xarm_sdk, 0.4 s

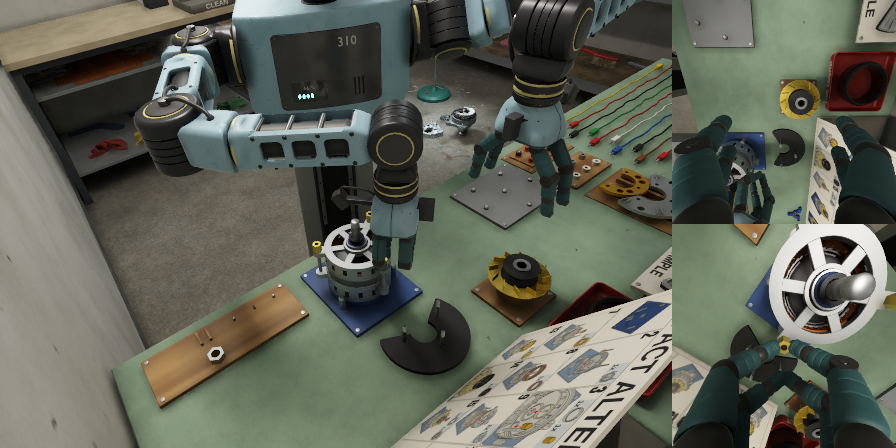R 450 54 122, 0 0 -100, -93 36 0, 6, tips 19 -11 130, 19 11 131, -19 5 127, -19 -4 128. L 424 241 220, 0 0 -100, 87 49 0, 108, tips 19 62 132, 19 -62 131, -19 -62 131, -19 63 131. Base. Camera 917 -51 611, -76 3 -65, 11 99 -9
right.set_servo_cartesian([450.4, 54.0, 122.1, 179.7, 0.0, -111.3])
right.set_gripper_position(43)
right.move_thumb(19.0, -10.6, 129.6)
right.move_index(18.6, 11.3, 130.5)
right.move_middle(-18.6, 5.0, 127.4)
right.move_ring(-18.6, -4.1, 127.6)
left.set_servo_cartesian([423.5, 241.3, 219.5, -180.0, -0.2, 119.2])
left.set_gripper_position(824)
left.move_thumb(18.8, 62.0, 131.5)
left.move_index(18.6, -62.5, 131.4)
left.move_middle(-18.6, -62.3, 131.1)
left.move_ring(-18.6, 62.5, 131.1)
base.move(0.0, 0.0, 0.0)

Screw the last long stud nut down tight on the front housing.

right.set_servo_cartesian([461.3, 39.3, 122.5, 180.0, -0.2, -169.5])
right.set_gripper_position(0)
right.move_thumb(19.0, 13.4, 115.6)
right.move_index(18.6, -25.7, 103.5)
right.move_middle(-18.6, -25.0, 105.4)
right.move_ring(-18.6, 25.9, 104.6)
left.set_servo_cartesian([423.0, 241.1, 219.8, -180.0, -0.2, 119.2])
left.set_gripper_position(829)
left.move_thumb(18.8, 62.3, 131.4)
left.move_index(18.6, -62.9, 131.2)
left.move_middle(-18.6, -62.8, 131.8)
left.move_ring(-18.6, 62.9, 131.5)
base.move(0.0, -0.2, 0.0)
